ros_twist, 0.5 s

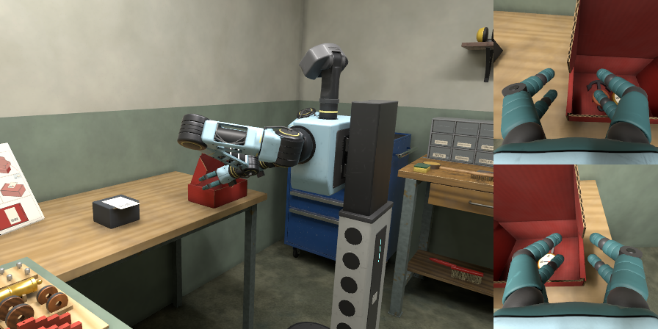R 493 -83 106, 89 1 -46, 0 -100 -3, 38, tips 19 -27 131, 19 27 131, -19 27 131, -19 -27 131. L 491 109 105, 89 1 -45, 3 -100 3, 59, tips 19 37 131, 19 -38 131, -19 -38 131, -19 38 131. Base. Camera -490 1178 508, 58 -78 -22, -80 -60 2

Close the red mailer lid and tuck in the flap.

right_twist: {linear: {x: -0.044, y: -0.014, z: 0.026}, angular: {x: -0.01, y: 0.37, z: 0.00}}
right_gripper: {position: 0.037}
right_thumb: {thumb_x: 0.000, thumb_y: 0.000, thumb_z: 0.000}
right_index: {index_x: 0.000, index_y: 0.000, index_z: 0.000}
right_middle: {middle_x: 0.000, middle_y: 0.000, middle_z: 0.000}
right_ring: {ring_x: 0.000, ring_y: 0.000, ring_z: 0.000}
left_twist: {linear: {x: -0.046, y: 0.013, z: 0.026}, angular: {x: 0.00, y: 0.38, z: 0.00}}
left_gripper: {position: 0.059}
left_thumb: {thumb_x: 0.000, thumb_y: 0.000, thumb_z: 0.000}
left_index: {index_x: 0.000, index_y: 0.000, index_z: 0.000}
left_middle: {middle_x: 0.000, middle_y: 0.000, middle_z: 0.000}
left_ring: {ring_x: 0.000, ring_y: 0.000, ring_z: 0.000}
cmd_vel: {linear: {x: 0.000, y: 0.000}, angular: {z: 0.000}}
